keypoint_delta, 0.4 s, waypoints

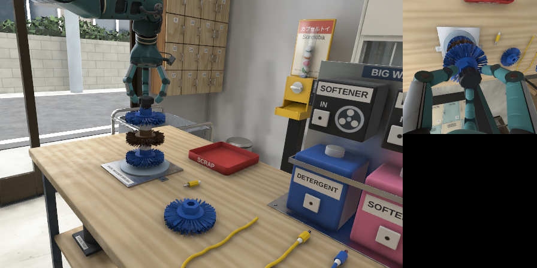R -149 146 777, 6 97 -23, 24 -24 -94, 54, tips 0 -35 153, 31 18 152, -31 18 153. Base. Camera 366, 2 30 95, 100 -7 0

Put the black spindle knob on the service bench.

R500500500502497490498502510t500505500i496498500m505497500 B500500500
